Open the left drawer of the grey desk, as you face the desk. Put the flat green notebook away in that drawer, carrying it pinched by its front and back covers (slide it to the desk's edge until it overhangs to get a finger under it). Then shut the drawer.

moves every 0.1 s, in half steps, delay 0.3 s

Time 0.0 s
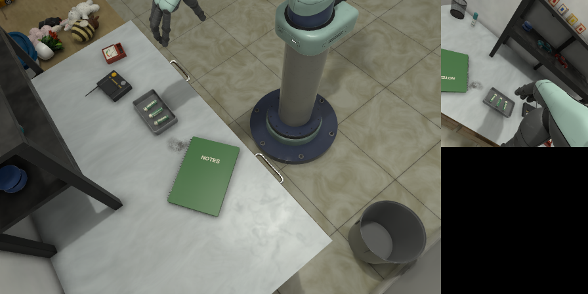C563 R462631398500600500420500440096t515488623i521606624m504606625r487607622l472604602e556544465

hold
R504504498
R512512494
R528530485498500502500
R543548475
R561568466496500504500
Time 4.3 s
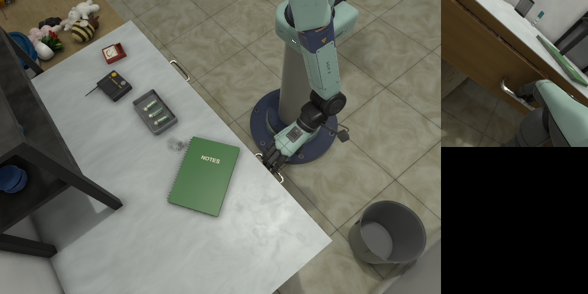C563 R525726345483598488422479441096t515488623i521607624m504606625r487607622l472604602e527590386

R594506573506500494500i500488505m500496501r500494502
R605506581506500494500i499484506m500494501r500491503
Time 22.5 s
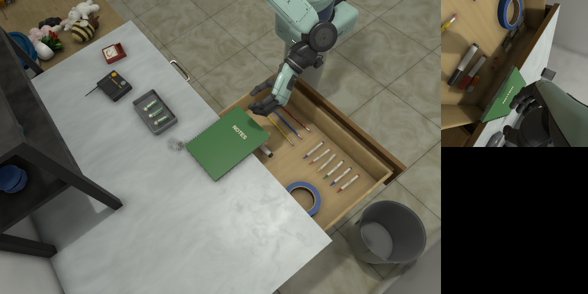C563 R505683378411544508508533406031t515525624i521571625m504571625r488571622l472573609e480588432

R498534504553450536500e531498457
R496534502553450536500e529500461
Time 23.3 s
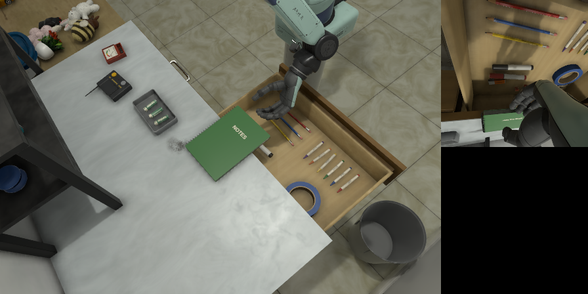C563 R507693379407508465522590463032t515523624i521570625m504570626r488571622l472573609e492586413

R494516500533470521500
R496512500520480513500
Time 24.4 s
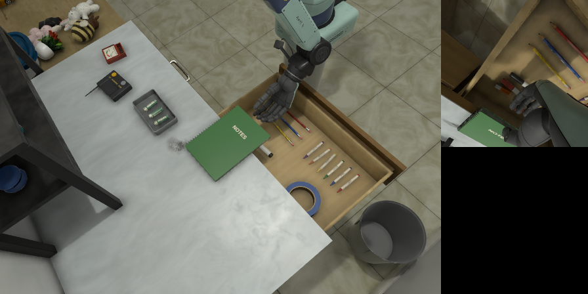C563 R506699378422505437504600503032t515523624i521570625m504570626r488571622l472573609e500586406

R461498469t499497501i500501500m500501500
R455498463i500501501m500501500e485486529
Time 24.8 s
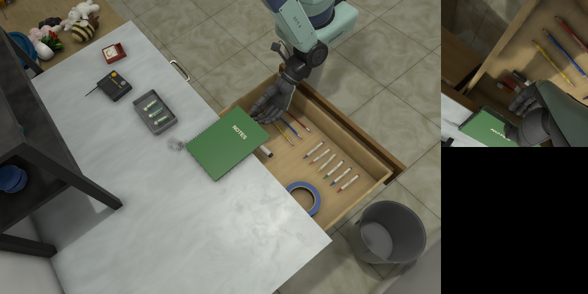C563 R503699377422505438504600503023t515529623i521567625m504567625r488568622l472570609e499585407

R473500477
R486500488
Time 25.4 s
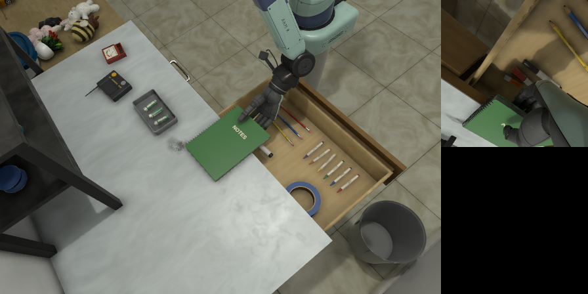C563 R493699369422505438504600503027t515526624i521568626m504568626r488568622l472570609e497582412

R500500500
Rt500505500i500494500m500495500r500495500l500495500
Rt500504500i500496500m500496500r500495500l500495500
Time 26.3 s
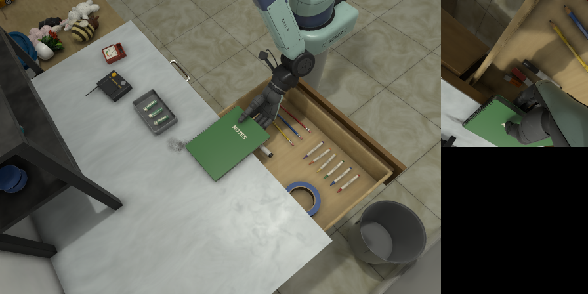C563 R493699369422505438504600503011t515533625i521558626m504559626r488558622l472560609e497582412

R502496502t505536482r501494497l502496499
R504488504i500481492m501491496
R510474508
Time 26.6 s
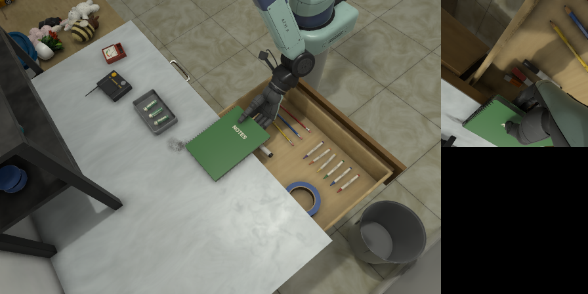C563 R493699369422505437504600503009t515534624i521557625m504558625r487558622l472558610e497582412

R514456512t505535482i500480491m501491496
R516444513t503536481r500496498l500498499
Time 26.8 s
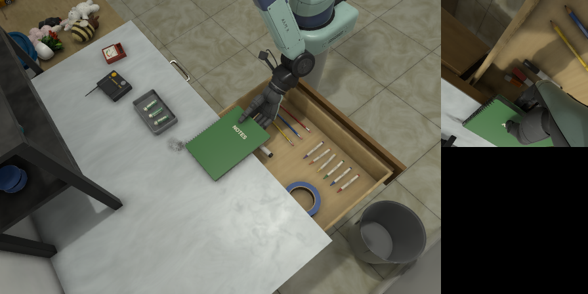C563 R493699369422505437504600504007t514535624i519557625m504558624r487558622l471558610e497582412

R519438515
R516444513
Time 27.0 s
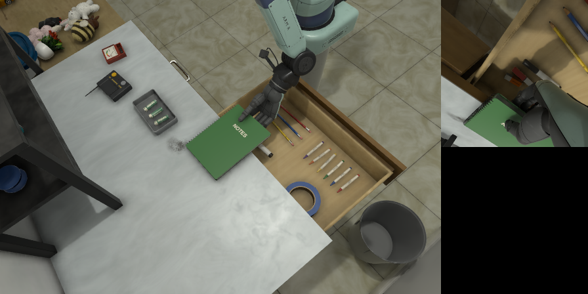C563 R494698369422505437504600504007t516536624i523557625m504557624r488557621l472556609e498580413

R512456510
R506472506
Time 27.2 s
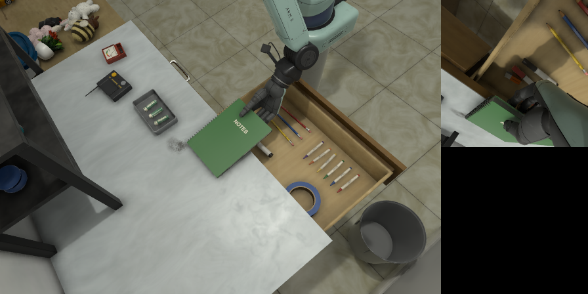C563 R495694370422505437504600504007t518534624i529555625m504557624r488557621l474556609e501575416

Rm500493497
hold
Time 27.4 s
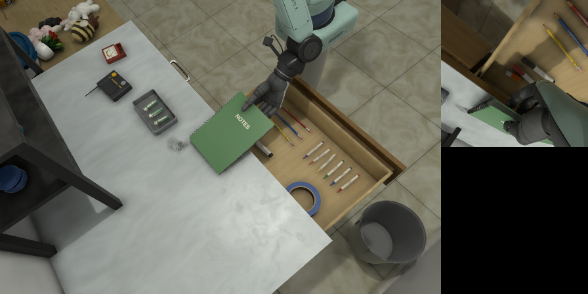C563 R497687372422506437504600504007t517533624i529554624m504556624r487557621l473555609e505569420

Ri491482491l500499500
hold
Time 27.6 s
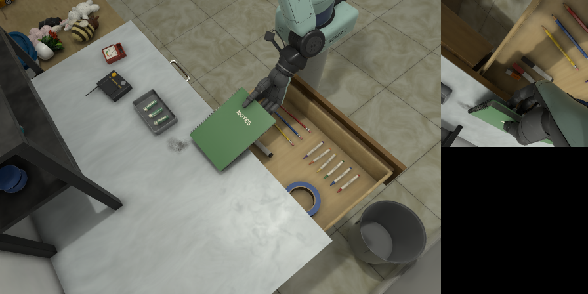C563 R498684373422506437505600504007t517533624i529554624m504556624r487557621l473556609e507566423

R500498500498500502500t503539480r501496499l501499500
Rt505538480i497482492
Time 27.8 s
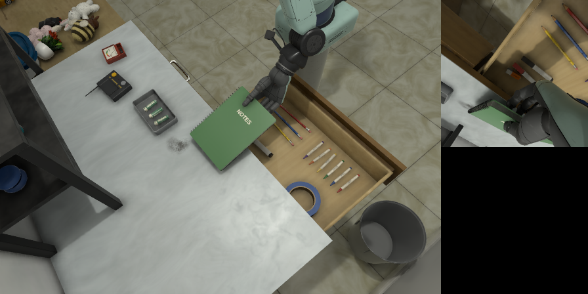C563 R498684373422506438505600504007t517533624i529554624m504556624r487557621l473556609e508565423

hold
Rt507537480i501483493l499499500
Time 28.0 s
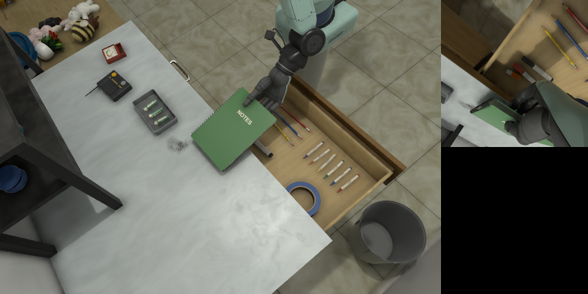C563 R498684373422506438505600504007t516534624i524556624m504557624r487557621l473555609e508566423

R508498500
R524498501
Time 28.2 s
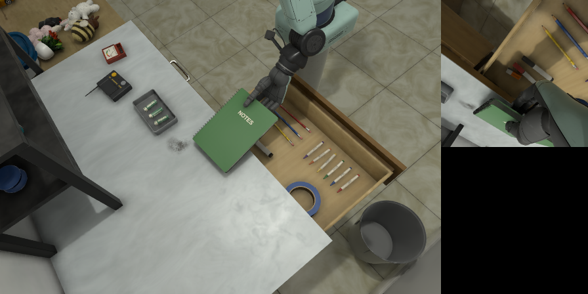C563 R498684373422506438504600504007t514534624i519557624m504557624r488557621l474555609e508566423

R554496504500502498500t505536481i501481492l500499500
R586494509502504498500e531502465
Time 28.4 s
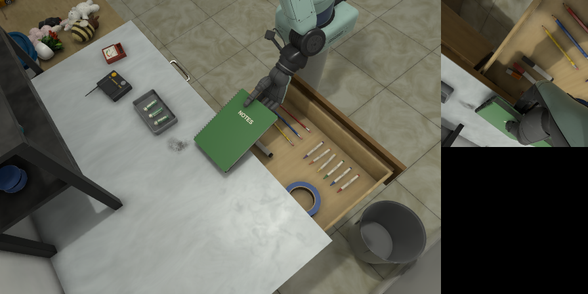C563 R498684373422505438504600504007t514535624i516557625m504557624r488555621l474554609e508566423

R612492512504506496500e544504453
R625492514504508496500e552510442
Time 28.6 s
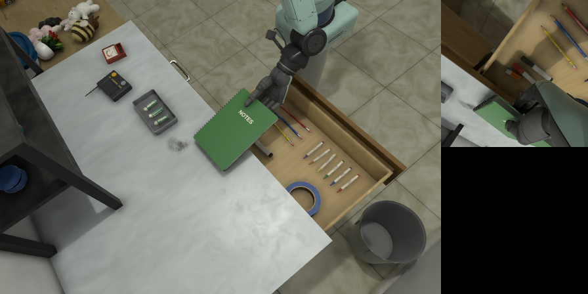C563 R499684373422506438504600504007t515535624i519558625m504557624r488556621l473554609e508566422

R624500510504508496500e554520432
R614514502504508496500
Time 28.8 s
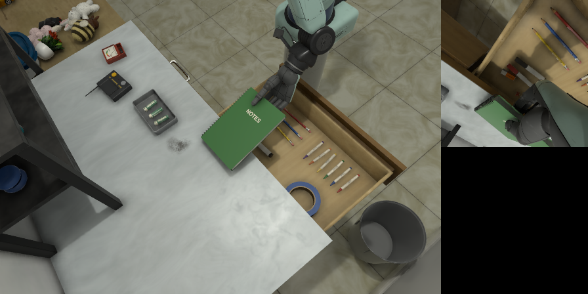C563 R506683373422507438505600504007t515535624i516558625m504557624r488555621l473553609e511566420

R592538487504506496500
R565568468502504496500
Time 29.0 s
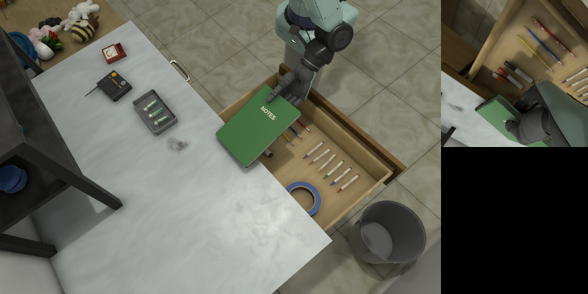C563 R517683375420509440507600506007t515535624i516558625m504557624r488555621l473553609e515566415

R530586451502502496500t504536481i504480492l500501500
R500588436
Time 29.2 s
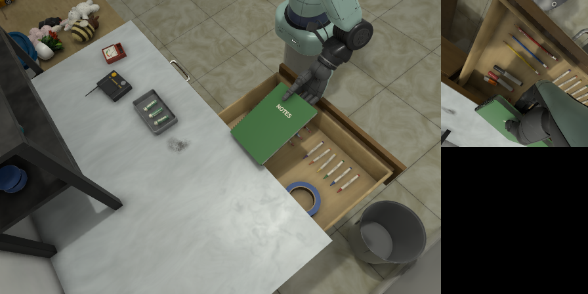C563 R528683375419512442509599507007t515535624i516558625m504557624r488555621l473553609e520569408

R469578423e477570457
R449570414e465560473
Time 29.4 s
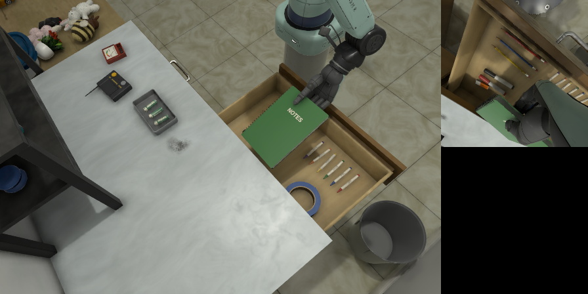C563 R535689373418514444511599509007t515535624i516558625m504557624r488555621l473553609e523575400

R441564418500498500500t502537481l500498499e461552483
R446558430
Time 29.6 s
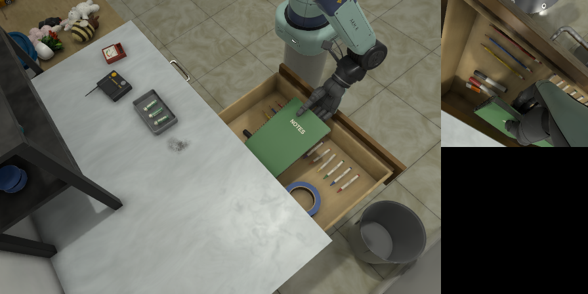C563 R536697368418515444512599509007t516535624i523557625m504557624r488557621l473554609e523583392

R462552451
R479546473502498496500
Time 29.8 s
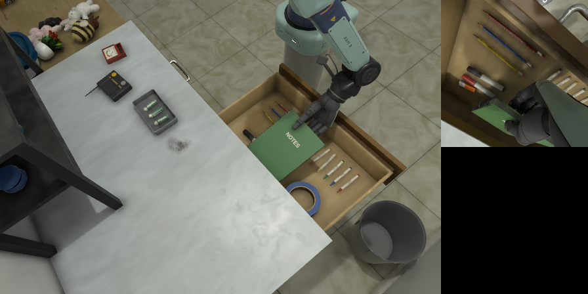C563 R533702362418515444512599509008t516535624i524557625m504558624r488557621l473555609e520589389

R494538490504498492500
R498528500508498488500l502499500
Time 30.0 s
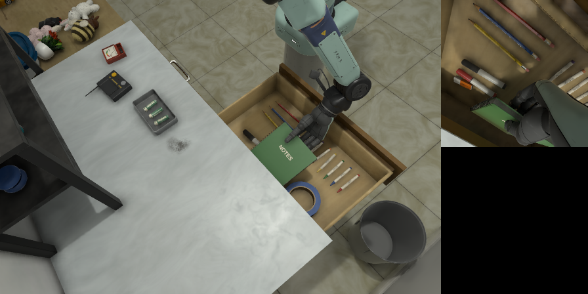C563 R527710353418515444512599510008t516535624i524557625m504558624r488557621l473554609e517594388

R502520502513498482500t500520492i497490496m500496498r500498499l501499500
R502516502515498475500t500499500i500499500m500499500r500499500l500499500
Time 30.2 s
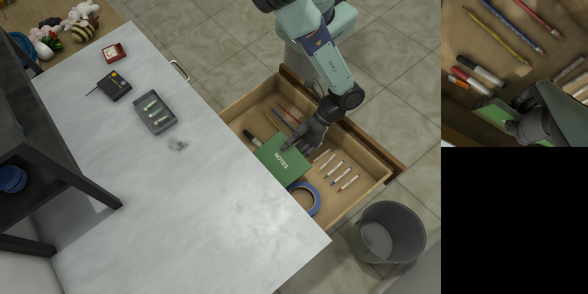C563 R524714350419516444513599510008t516535624i524557625m504558624r488557621l473554609e516597386

R502514502517498473500t500497500i501502500m500502500r500502500l499501500e455490531
R500516502519498471500t500496500i501504500m500504500r500504500l500502500
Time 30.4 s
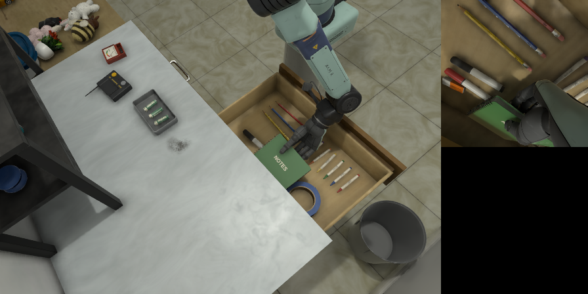C563 R524717350420520444516598512007t516535624i524557625m504558625r488557622l473555609e515599386

R500516502521498471500t500491500i501511500m500511500r500512500l500513499
R500514500519498471500t499488500i498511500m500510500r500510500l500512499
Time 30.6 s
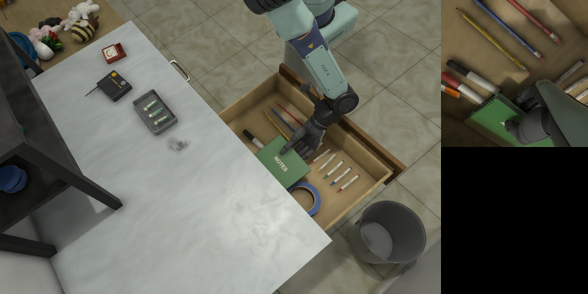C563 R524719350421528445522596517009t516534624i524558625m504558625r488558622l473557610e512598388

R500512500517498473500t499492500r500508500l500509499
R500508498511498480500t499498500i497503500m500503500l501509499
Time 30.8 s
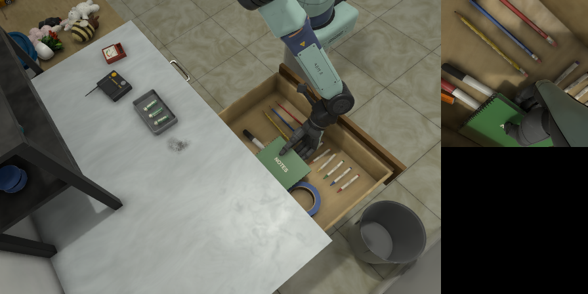C563 R525721350425538446530593523013t516531624i525559625m504560625r488559622l472559610e508597391

R500506498508498488500i498501500
hold
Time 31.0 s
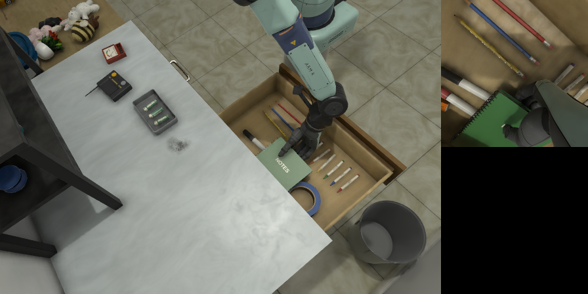C563 R525723350429548449538588529028t516525624i525567625m504567625r488568622l472569609e505596393

Rt500501500l500499500
Ri499499500l499496501
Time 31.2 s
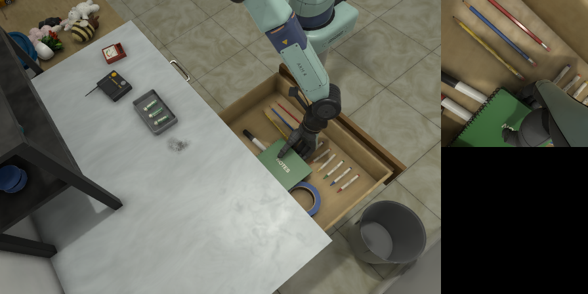C563 R525724350433555451544583533033t515522624i523570625m504570625r488570622l473574609e502596396

Rl499496501
Rl499497501
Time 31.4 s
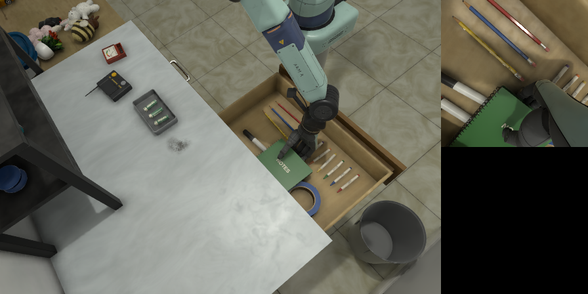C563 R525725350434557451546582534033t515522624i522571625m504570625r488571622l473578608e501596396

Rl500497500
R504498504i500499500
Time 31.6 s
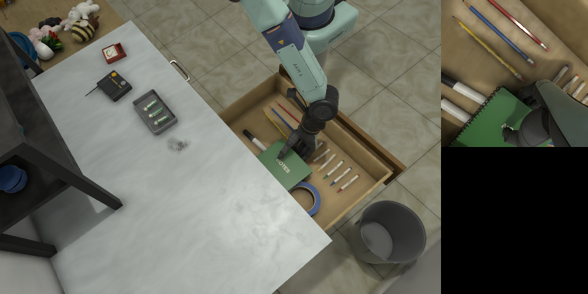C563 R525725350434557451546582534033t515523624i521571625m504570625r488571622l473576609e501596396

R510498510
R523496519l500498500
R537492529i500501500
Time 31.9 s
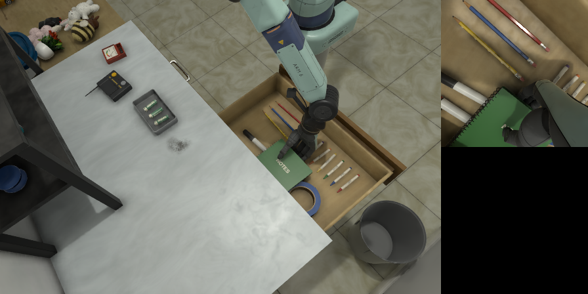C563 R525725350434557451546582534032t515523624i521570625m504570625r488571622l472574609e501596396

R547478536498500502500t500511500i500489500m500489500r500488500l500499500e518484497
R549456536496500504500i500495500r500496500l500501500
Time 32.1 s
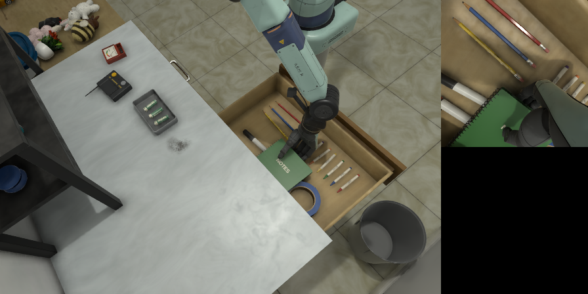C563 R525725351434557451545582534032t515523624i521570625m504570625r488571622l472573609e501596396

R545432535494500508500t500505500i500499499m500501500l500499500
R543412533490500510500t501507498i500494498m500499499r500498499l500499500
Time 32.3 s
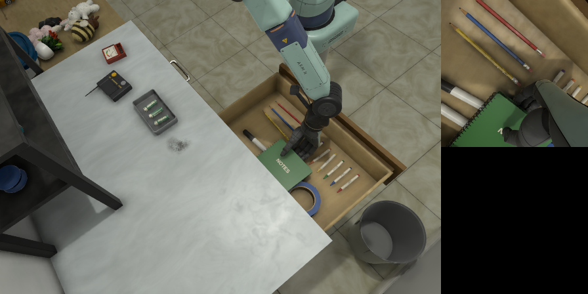C563 R528724353434557451545582534032t515523624i521570626m504570625r488571622l472572609e503596395

R547404534488500514500t501507498i500492499r500498499l500499500
R553406540487502518500t500502500i500497500m500496500r500495500l500490500e561434518
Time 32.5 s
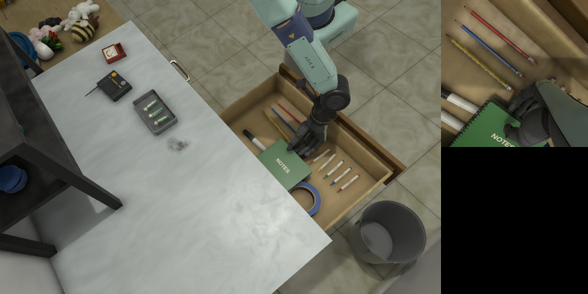C563 R533721357434556450545583534017t515531624i521564626m504562625r488564622l472572609e505593395

R568422550487502518500i500499501m500496501r500496500l500489500
R578442560489500516500t499497501i500501501m500501501r500496500l500493500
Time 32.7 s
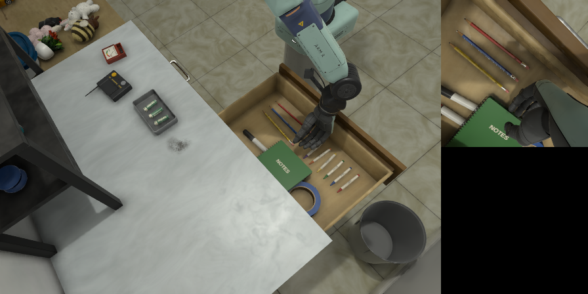C563 R537713359432552449542585532017t515533624i521564625m504565625r488565622l472572609e508587397

R588462565492500510500t501514495i500492497m500497498l500497500
R592480569496500506500t500500501i500499500m500498500e577502465
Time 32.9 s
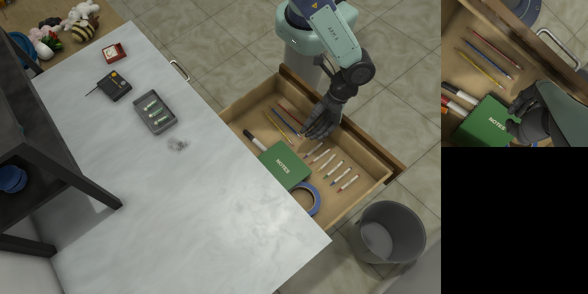C563 R541704363429547447538588528008t516537623i521559624m504562625r488563621l472569609e514580399

R594494571t501507498i500496499m500496499e577518457
R590508569t502514494i499492497m500494498e580530451
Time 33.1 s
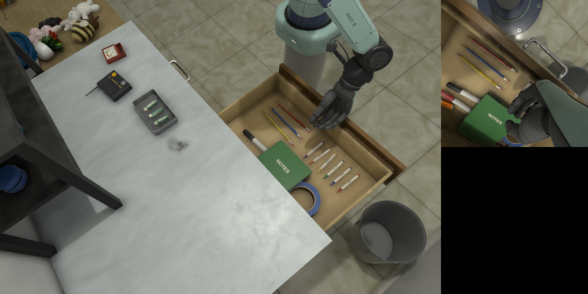C563 R548698368427541445533591524010t515535624i521559625m504560625r488560621l472562609e521577399

R578524560t499495502i500502501m500500501e580540449
R555546542t499491503e572554446
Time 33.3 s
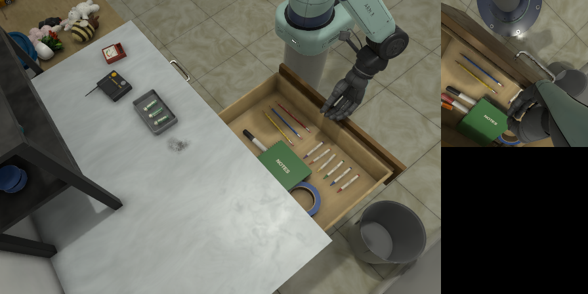C563 R557695374426538444531592523000t516542622i521555624m504559624r488559621l472561609e528576396

R533566525e558566446
R514578512m500501500e546572448
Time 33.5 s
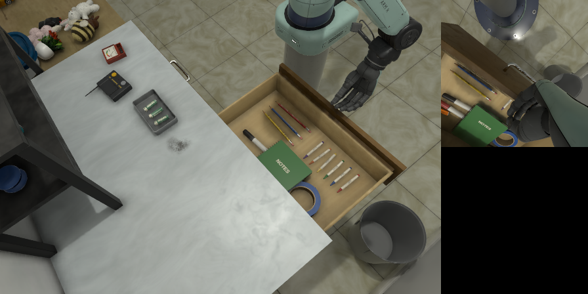C563 R565695380426538444530593523000t516544621i521554624m504556624r488559621l472561609e535578392

R506572504e533566459
R500556502500500500500
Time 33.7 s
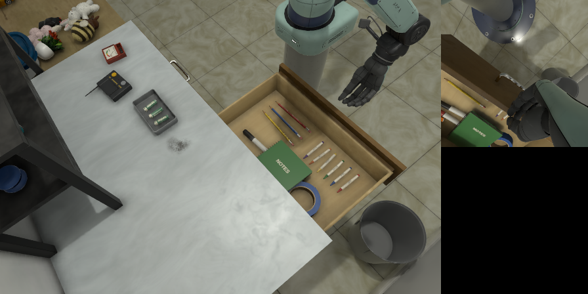C563 R571699385426538444530593522003t515539624i521557625m504557625r488559621l472561609e542583387

R500534500
hold
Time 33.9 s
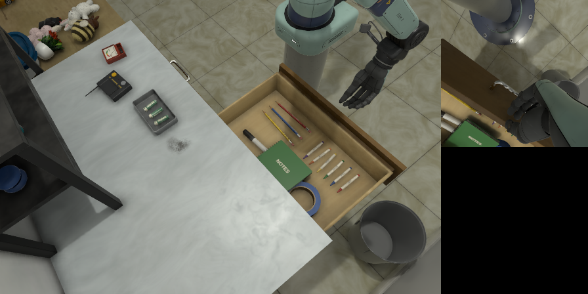C563 R573706386426537444530593523007t515536624i521558625m504558626r488559621l472561609e546589382

hold
R500500500
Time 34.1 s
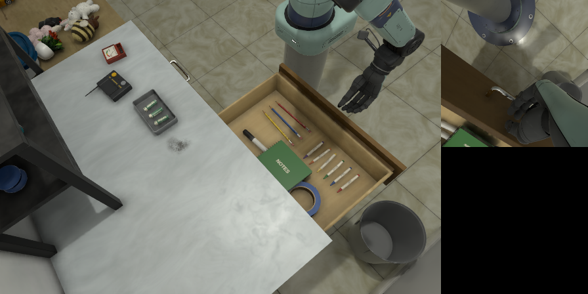C563 R573710386426537445530593523008t515535624i521558625m504558625r488559621l472561609e549594379

hold
hold
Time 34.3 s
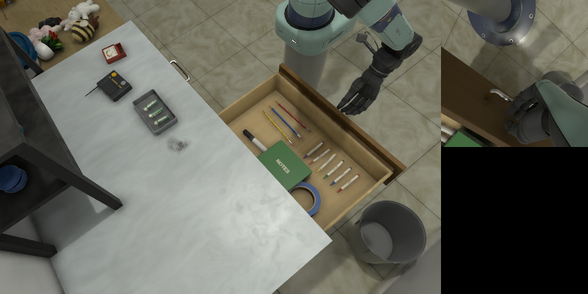C563 R573713386426537445530593522008t515535624i521558625m504558625r488559621l472561609e549596378

R494500496
R486500488
R467500475
R449500462
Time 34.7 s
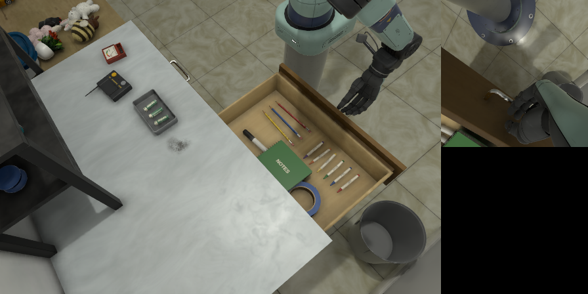C563 R573713386426537444530593522008t515535624i521558625m504558625r488559621l472561609e549596378

R426500444e427476522
R402502425e411474529
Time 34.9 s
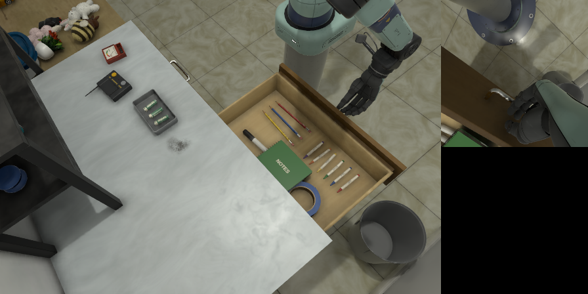C563 R572713385426537444530593523008t515535624i521558625m504558625r488559621l472561609e548596378

R387502414t499488504e403474535
R383502412t499484506e409474539
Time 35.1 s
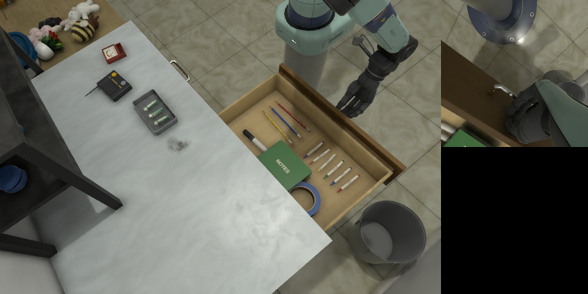C563 R570714384426538444530593523005t515538623i521558625m504558625r488559621l472561609e545594379

R383502412t499481506e417476541
R383502412t499479506e425480540
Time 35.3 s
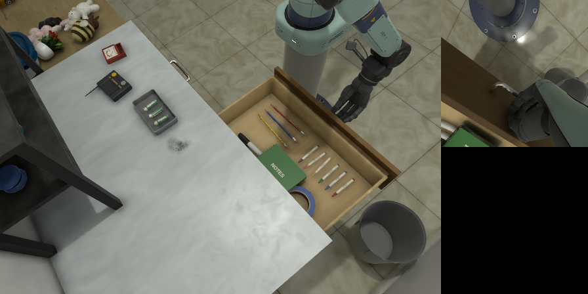C563 R562713378426538444530593523000t516547620i521558626m504558625r488559621l472561609e538592382

R381500412t498477506e431484538
R381500412t498475506e437490536
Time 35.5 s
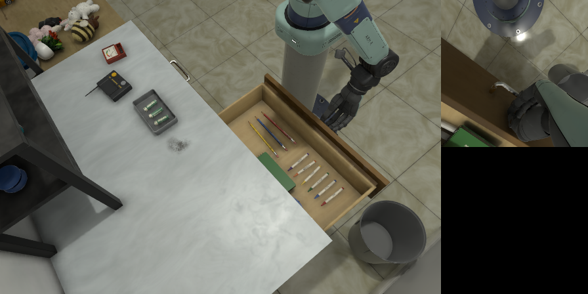C563 R553713371426538445530593523000t516547620i521559626m504558625r488559621l472561609e531590385

R381500410t498474506e443494532
R385498414t498472506e451498528
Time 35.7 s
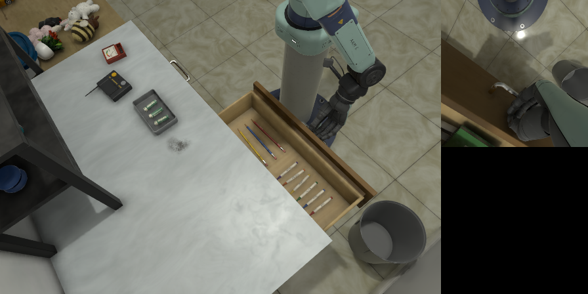C563 R544714364426538445530592523000t516546621i521559626m504558625r488559621l472561609e524588388

R397496421t498471505e459500523
R410496433t497470505
